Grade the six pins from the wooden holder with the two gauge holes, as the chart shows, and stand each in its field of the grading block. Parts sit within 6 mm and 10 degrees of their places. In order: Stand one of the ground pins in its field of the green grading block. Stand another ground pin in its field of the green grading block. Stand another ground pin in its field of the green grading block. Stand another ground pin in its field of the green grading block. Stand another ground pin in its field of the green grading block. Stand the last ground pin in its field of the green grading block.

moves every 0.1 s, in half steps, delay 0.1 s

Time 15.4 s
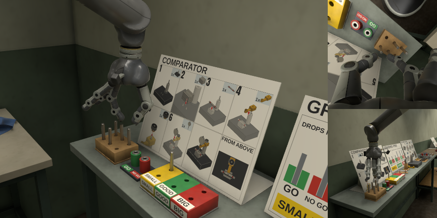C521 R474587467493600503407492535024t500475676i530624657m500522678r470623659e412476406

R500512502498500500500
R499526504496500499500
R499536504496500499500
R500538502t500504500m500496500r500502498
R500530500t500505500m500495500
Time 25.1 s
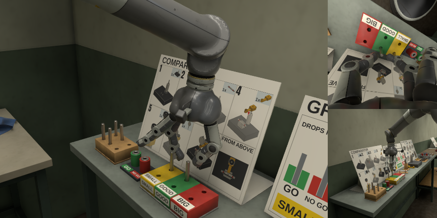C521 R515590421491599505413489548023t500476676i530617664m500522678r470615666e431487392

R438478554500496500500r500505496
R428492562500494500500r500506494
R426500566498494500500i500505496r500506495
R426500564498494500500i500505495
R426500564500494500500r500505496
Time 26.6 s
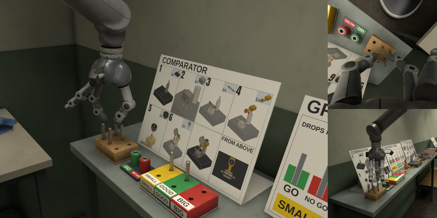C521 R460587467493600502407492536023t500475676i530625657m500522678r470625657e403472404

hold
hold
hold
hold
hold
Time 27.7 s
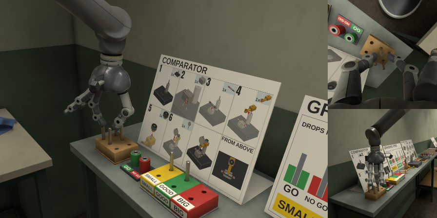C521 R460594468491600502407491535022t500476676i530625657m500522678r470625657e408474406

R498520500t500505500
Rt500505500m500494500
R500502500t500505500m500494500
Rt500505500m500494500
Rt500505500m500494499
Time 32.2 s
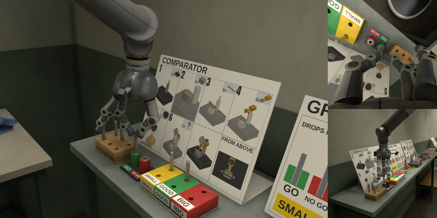C521 R481586450494600506406492535005t500483676i530595677m500512678r470595676e410474399

R515460478
R527482466
R534504459
R525520469
R512526488
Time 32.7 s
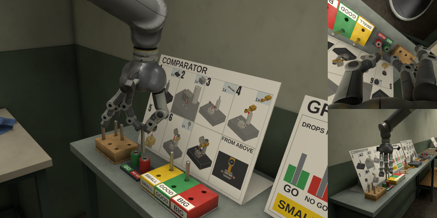C521 R488585442494600506406492535005t500483676i530595677m500512678r470595676e412474397

R500524498
R498518500
hold
R500506500
R500506500
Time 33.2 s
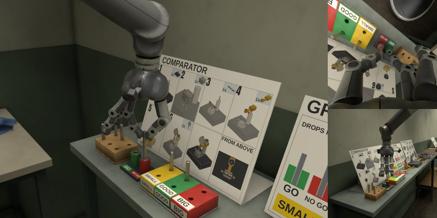C521 R488588442494600506406492535005t500484676i530595677m500512678r470595676e413475397

hold
hold
R500486498
R505466491500502500500
R521462467500508500500
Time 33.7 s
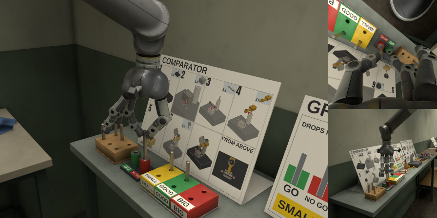C521 R489583440494600506407492536005t500484676i530595677m500512678r470595676e412475396

R537474439500514500500
R552488421500516500500
R557498413500518500500
R553504417500518502500
R547508424500516500500
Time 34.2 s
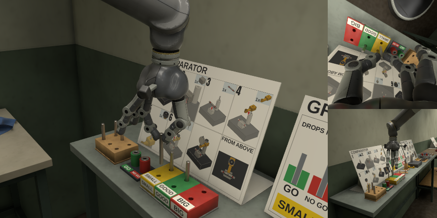C521 R502581420495600507413492549005t500484676i530595677m500512678r470595676e417477391

R534516448
R516520474498504500500
R505514493
R500506500500502498500
hold
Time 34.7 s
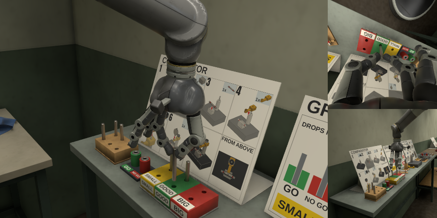C521 R506585412496600508416492554005t500484676i530595677m500512678r470595676e420479389

hold
hold
R500512500
R500526500498500500500
R500536500
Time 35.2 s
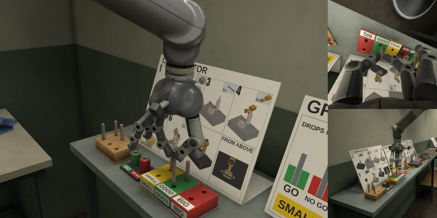C521 R507589412496600507416493554005t500484676i530595677m500512678r470595676e421479389

R500538500t500506498m500492497
R500538498t500502499m500497499
R498534500t500499500m500501500
R498520500t500498500m500502500
Rt500496500m500503500
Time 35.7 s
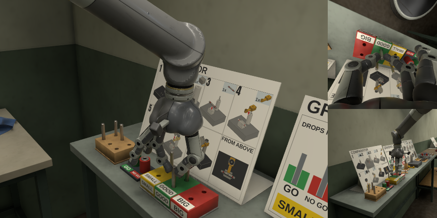C521 R506597412496600507416493554009t500482676i530595677m500514679r470595676e424482389

R500500500t500495500m500504500
Rt500492500i500515492m500509500r500513493
Rt500495500i500517491m500507500r500520489
Ri500517490
R498496500i500514490r500517488
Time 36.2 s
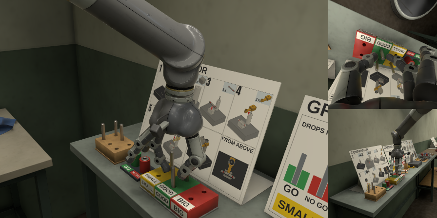C521 R506597412496600507416493554023t500475676i530610669m500522679r470611667e424482389

R498480502i500511492r500511492
R497458504i500511491r500509493
R486450524500496500500r500506496
R468456552500494500500
R455474576498492500500i500502498
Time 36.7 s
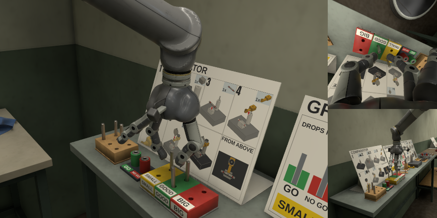C521 R502587420496600507414493551024t500475676i530624658m500522679r470625657e419478390

R447490589498492502500
R444500593498492502500
R444502593500490502500
R442502595500490502500
R444502593500492502500
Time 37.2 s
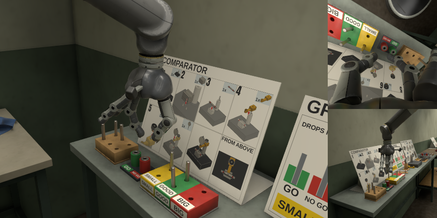C521 R487587444495600505411493544024t500475676i530624657m500522679r470625657e412475398

R444500593500492502500
R444500593498490502500
R447502589498490502500
R449502584500492502500
R460500565
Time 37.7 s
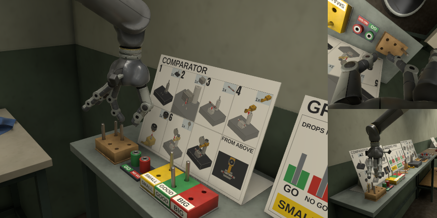C521 R472587469493600502407493537024t500475676i530624657m500522679r470625657e411476407

R474500543500496500500
R487502520
hold
hold
R500498500
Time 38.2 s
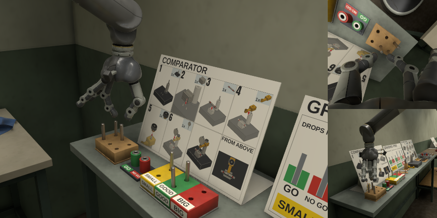C521 R468587475493600502407493535024t500475676i530624657m500522679r470625657e411476409

hold
hold
hold
R500514500
R497528504498500498500
R497536504496500497500
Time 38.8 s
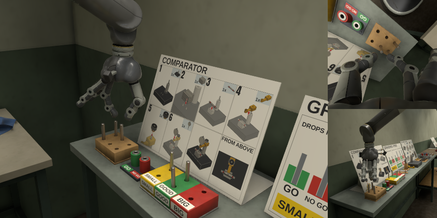C521 R468590475494600502407493535024t500475676i530624657m500522679r470625657e411477410

R498536502t500504500m500495500
R500530500t500505500m500494500
R502520500t500505500m500494500
R500510500t500505500m500494499
Rt500505500m500494499
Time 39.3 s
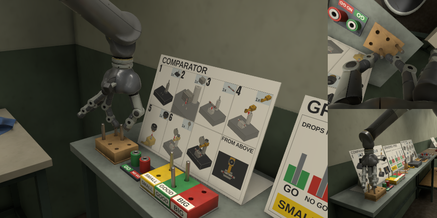C521 R468597476494600501407494535014t500480676i530624657m500517679r470625657e414479412

Rt500505500m500494500
Rt500505500m500495500
Rt500502499m500497499
Rt500504498i500496504m500493496r500496503
Rt500507497i500493506m500488494r500493506
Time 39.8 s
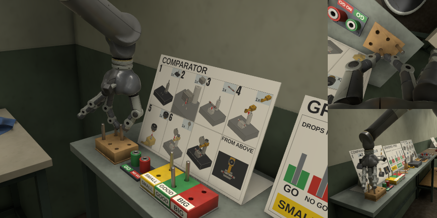C521 R468597476494600501407494535007t500483676i530624657m500513679r470625657e414479412

Rt500507497i500493506r500493506
Rt500508497i500492506m500488495r500492506
Ri500492506r500492506
Ri500492506r500492506
Ri500492505r500492505
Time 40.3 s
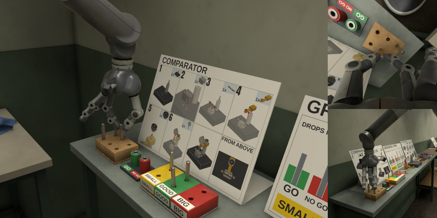C521 R468597476494600501407494535005t500483676i530614666m500512678r470613666e414479412

R500496500i500492505r500492505
R500474500i500492505r500492505
R500450498i500492505r500492505
R503428490
R511420477
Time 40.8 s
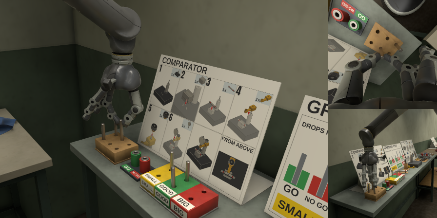C521 R468590475494600501407494535005t500484676i530602673m500512678r470602674e410476409

R527440451502500502500
R541468425
R547488414501500504500
R542498419
R533500440502500502500
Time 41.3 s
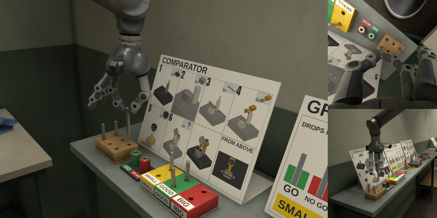C521 R477578458493600502407492535005t500484676i530600675m500512678r470599675e408473401

R522500461
R511500481
hold
hold
hold
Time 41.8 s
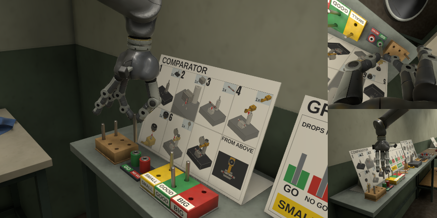C521 R481579451492600503407491535005t500484676i530600675m500512678r470599675e409474399

R500500498
hold
hold
R500518500
R500536502e509506509
R500540502e510508512
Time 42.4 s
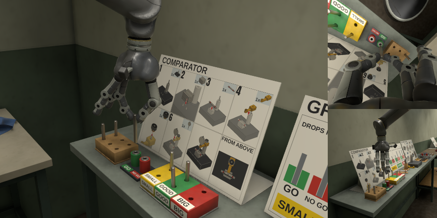C521 R481583451492600503407491535005t500484676i530600675m500512678r470599675e410474400

R500532500
R500524498
R500516498
R500508500
hold
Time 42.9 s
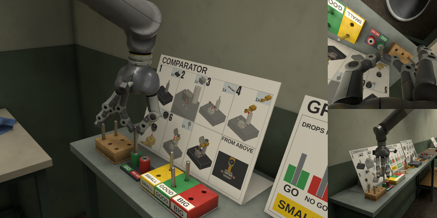C521 R481588451492600503407492535005t500484676i530600675m500512678r470599675e412475401

hold
R500486498
R505468493
R522468473
R535484455
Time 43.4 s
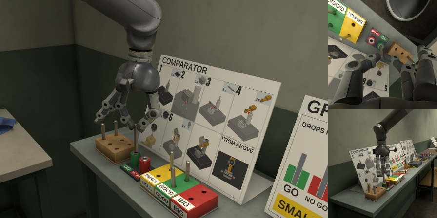C521 R482584449492600503407492535005t500484676i530600675m500512678r470599675e411475400

R530510460
R520526477
R507526493
R500520498
R500510500
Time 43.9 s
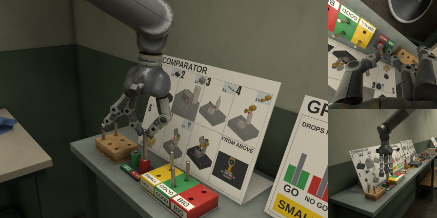C521 R488588442492600503407491535005t500484676i530600675m500512678r470599675e415477399

hold
hold
R500484500
R500460498
R512438490500504500500
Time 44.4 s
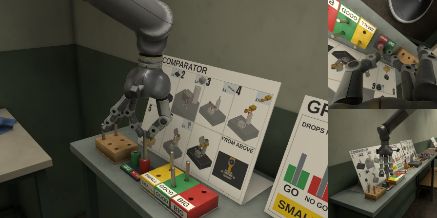C521 R488585442492600503407491535005t500484676i530600675m500512678r470599675e413476398

R524430475500508500500
R545450458500514500500
R559476444500520500500
R568494435500524500500
R571500431500524500500
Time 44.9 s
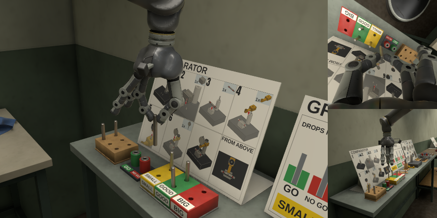C521 R501573430493600504413492549005t500484676i530600675m500512678r470599675e417477395

R573500432500524500500
R572500434500522500500
R568506435500522500500
R561516440500522498500
R547536454498516498500
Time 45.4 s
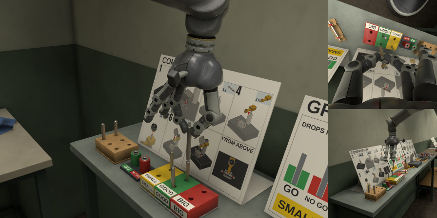C521 R519574413493600506425491565005t500484676i530600675m500512678r470599675e430486391

R530552472500510498500
R514550488500504498500
R503534496
R498516502
hold
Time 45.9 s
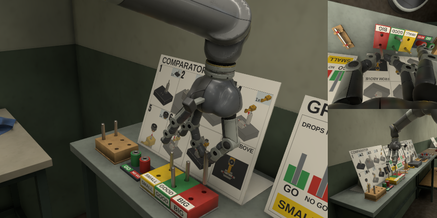C521 R525585408494600506429491570005t500484676i530600675m500512678r470599675e434491389

hold
hold
hold
R500514500
R500528500498500500500
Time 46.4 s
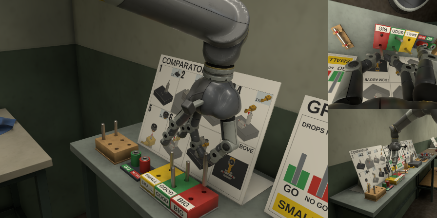C521 R525587408494600506429492570005t500484676i530600675m500512678r470599675e435491389

R500536500
R500536500t500506498m500491497
R498538500t500502499m500497499
R500534498t500499500m500501500
R500520500t500498500m500502500
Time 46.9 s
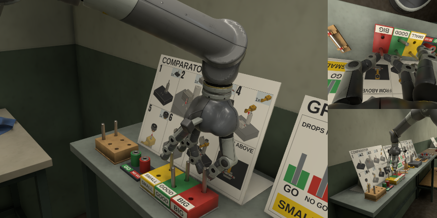C521 R525596408494600505429492570007t500483676i530600675m500513678r470599675e437493390

Rt500497500m500503500
Rt500495500m500504500
R500500500t500493500i500512493m500508500r500512492
Rt500495500i500518488r500519488
R500492500i500518488r500519487
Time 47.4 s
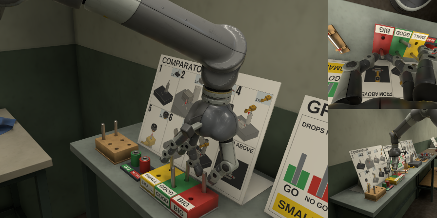C521 R525597408494600505429492570020t500477676i530609670m500520678r470608670e437493390

R498472500i500513490r500514490
R491456507i500509492
R474452525500496500500i500506495r500508493
R457460544500494500500i500504496r500505496
R441478558500492500500r500504496
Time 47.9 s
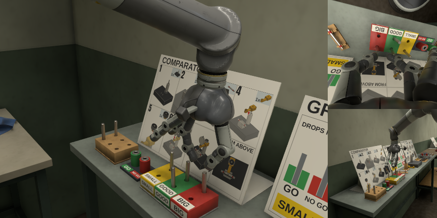C521 R519587413495600506427492568023t500476676i530625657m500522678r470622659e431487391

R430492567500490500500
R427500568500490500500
R427500570500490502500i500503497
R427500570500492502500i500503497
R429500570500492502500i500503497
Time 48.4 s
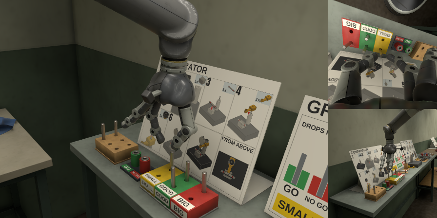C521 R497587434494600505421493561023t500476676i530619662m500523678r470624657e418478396

R427500568500490502500i500503497
R427502568500490502500i500503497
R429500570500490500500i500503497
R427500570500490500500
R427500570500490500500i500505496
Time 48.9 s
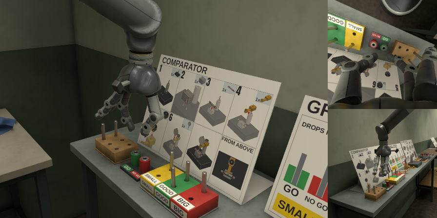C521 R477587454494600504415493553024t500476676i530616665m500523678r470624657e409474401

R427500568500490502500
R429500569502490502500
R432502567502490500500i500505496
R434500563500492500500i500504496
R444500554500494502500
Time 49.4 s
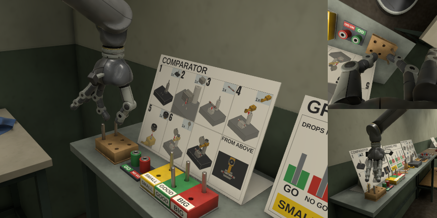C521 R459587470494600503411493546024t500476676i530622660m500523678r470624657e403472406

R460500539500494502500i500504496e488498516
R477500521i500503497
R491500509502498500500
hold
Ri500503497
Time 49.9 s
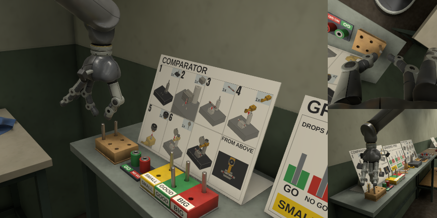C521 R453587476493600503410493543024t500476676i530620661m500523678r470624657e401472408

R500500500
Ri500503497
Ri500503497
Ri500503497
Ri500503497
Ri500503497
hold
R500504500i500505496
R500516500498500500500i500506495
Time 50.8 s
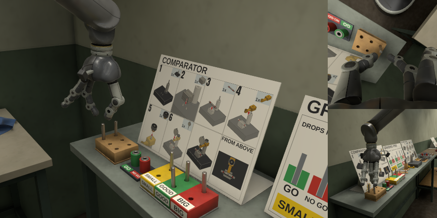C521 R453587476493600503410492543024t500476676i530615665m500523678r470624657e401472408

R500530500496500499500
R502538500i500505496
R500536500t500505500i500506494m500495500
R500526500500500500500
R500516500t500505500m500495500
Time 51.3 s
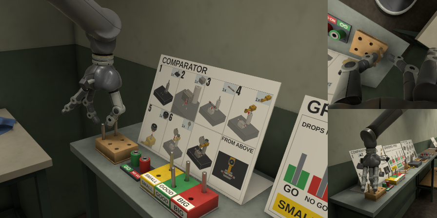C521 R454596476493600501410493543020t500477676i530622659m500521678r470624657e405474411

Rt500505500i500502498m500494500
Rt500505500m500494500
Rt500505500m500494500
Rt500505500m500494500
Rt500502499i500499501m500496498r500500501
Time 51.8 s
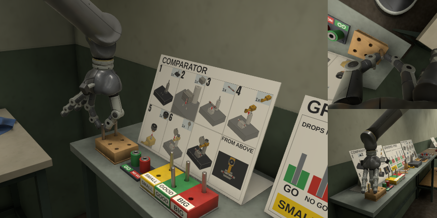C521 R454597476493600501410493543007t500484677i530625656m500514679r470624657e405474411

Rt500504498i500497503m500491496r500495504
Rt500507496i500493506m500487493r500493506
Ri500493506m500488495r500490508
Rt500509497i500492506m500488495r500493506
Ri500492506r500495503
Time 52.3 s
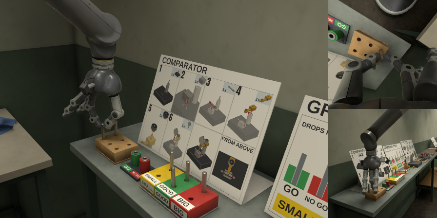C521 R454597476493600501410493543005t500484676i530616664m500513678r470611668e406474411

Rt500508497i500492506r500497502
Ri500492505r500497502
R500490500i500492505r500494504
R500470500i500492505r500496503
R500446498i500492505
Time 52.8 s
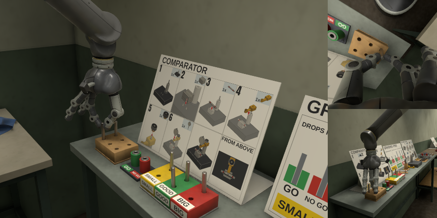C521 R454594476493600501410493543005t500484676i530606671m500513678r470606672e404474410

R507426491i500492504
R521424479i500493503r500502498
R544446460
R563474442502500502500i500496502
R573492432r500496502
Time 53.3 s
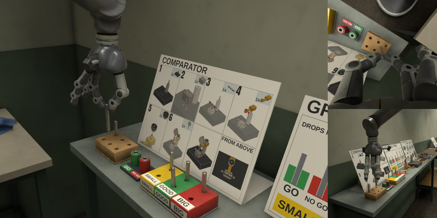C521 R462579468493600502410493543005t500484676i530596675m500513678r470607671e401471404

R575498430r500493504
R570500433502500500500
R561500444
R544500460r500497501
R526500477
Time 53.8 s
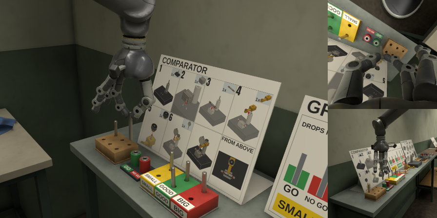C521 R481578451492600504410491543005t500484676i530594676m500513678r470599675e407473400

R509500491
Rr500496501
hold
R498500500
hold
